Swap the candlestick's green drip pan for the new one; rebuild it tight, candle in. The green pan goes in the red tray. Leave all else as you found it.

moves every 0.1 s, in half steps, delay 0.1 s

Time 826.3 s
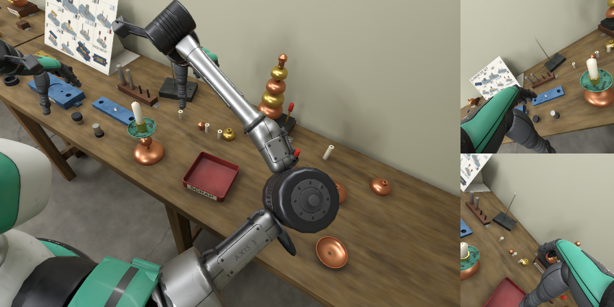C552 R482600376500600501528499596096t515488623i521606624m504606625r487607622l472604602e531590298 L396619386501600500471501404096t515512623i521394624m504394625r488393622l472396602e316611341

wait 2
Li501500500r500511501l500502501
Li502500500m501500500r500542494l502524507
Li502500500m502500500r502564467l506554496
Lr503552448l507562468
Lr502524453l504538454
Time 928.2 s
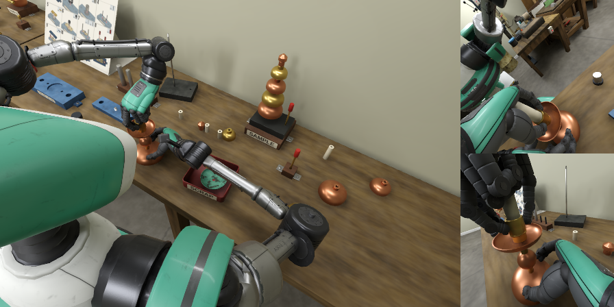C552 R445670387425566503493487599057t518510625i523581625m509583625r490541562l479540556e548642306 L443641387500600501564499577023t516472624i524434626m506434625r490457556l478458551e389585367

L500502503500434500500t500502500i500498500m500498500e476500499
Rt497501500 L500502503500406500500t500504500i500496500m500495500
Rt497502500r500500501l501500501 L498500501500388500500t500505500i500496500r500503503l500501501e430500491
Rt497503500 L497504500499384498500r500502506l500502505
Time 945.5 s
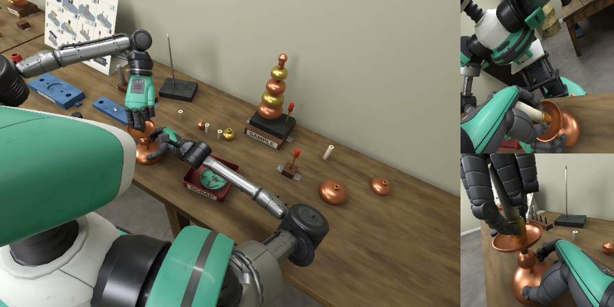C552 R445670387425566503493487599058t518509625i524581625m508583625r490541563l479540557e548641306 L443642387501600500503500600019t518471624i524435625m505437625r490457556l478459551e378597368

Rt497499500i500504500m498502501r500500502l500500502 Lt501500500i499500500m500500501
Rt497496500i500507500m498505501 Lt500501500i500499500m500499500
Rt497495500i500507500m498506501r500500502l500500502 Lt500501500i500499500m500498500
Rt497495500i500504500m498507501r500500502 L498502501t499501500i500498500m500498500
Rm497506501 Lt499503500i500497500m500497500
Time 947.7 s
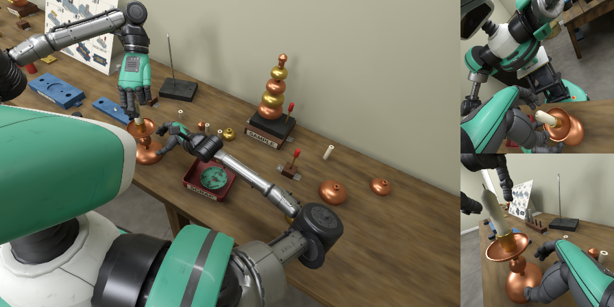C552 R454663387426567502493489599064t515508625i523587626m506588625r490541561l478540555e553636304 L443623387501600500504500600051t515486625i524420626m506420625r490460566l479461560e380590367

R562430500r500500502l501500502 L480432467e478444474
R558436498r500500502 L468448443e451468476
R550440500l500500502 L458454428e436476473
R533460498r500500502l500500502 L456460427e434482472
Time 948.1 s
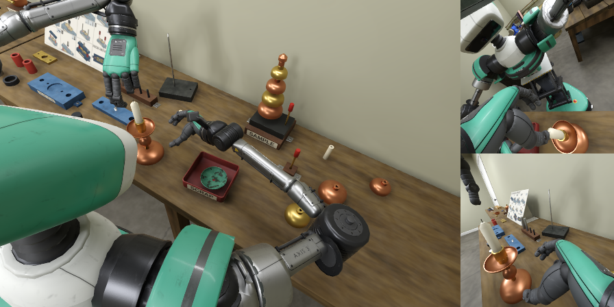C552 R466649387425567502493489599069t515505625i524589626m506589625r490541564l479539558e560626298 L438610380501600501504499600051t515486625i524420626m506420625r490460566l479461560e376578362

R514482498r500499501 L462468433e441490474
Rr500499501 L474478454
L488490479
hold
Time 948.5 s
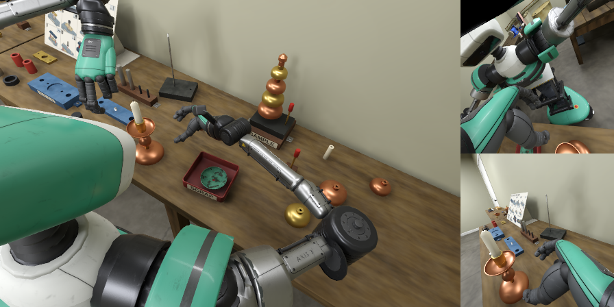C552 R469646386425567502493489599069t515505625i524589626m506589625r490540566l478539559e561623296 L431604368501600501504499600051t515486625i524420626m506420625r490460566l479461560e365575357

hold
hold
hold
hold
L500500497
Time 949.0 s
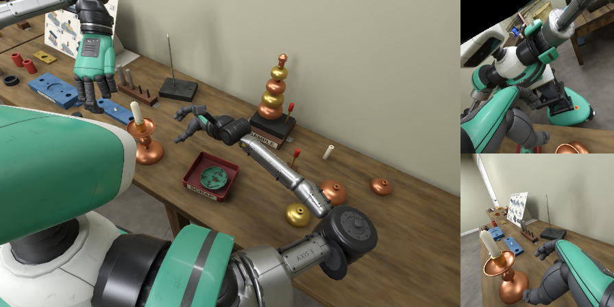C552 R469646387425567502493489599069t515505625i524589626m506589625r490540566l478539559e561623296 L431604368500600500504499600051t515486625i524420626m506420625r490460566l479461560e364575357

hold
L500500497
hold
hold
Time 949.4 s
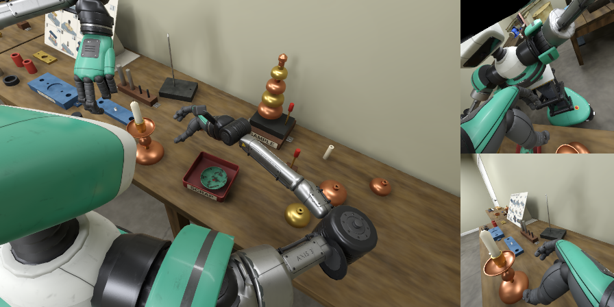C552 R469646387425567502493489599069t515505625i524589626m506589625r490540566l478539559e561623296 L431604368500600500504500600051t515486625i524420626m506420625r490460566l479461560e364575357

hold
hold
hold
hold
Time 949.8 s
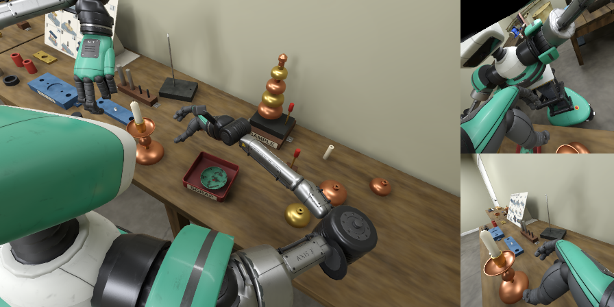C552 R469646387425567502493489599069t515505625i524589626m506589625r490540566l478539559e561623296 L431604368500600500504500600051t515486625i524420626m506420625r490460566l479461560e364575357

hold
hold
hold
hold
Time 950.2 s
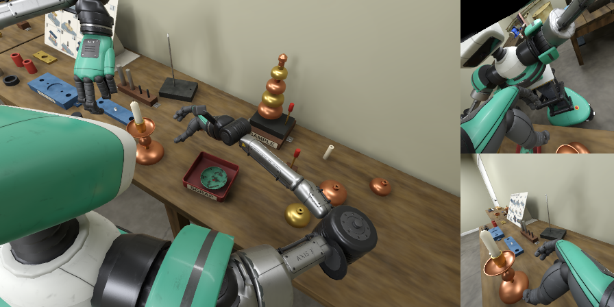C552 R469646387425567502493489599069t515505625i524589626m506589625r490540566l478539559e561623296 L431604368500600500504500600051t515486625i524420626m506420625r490460566l479461560e364575357

done
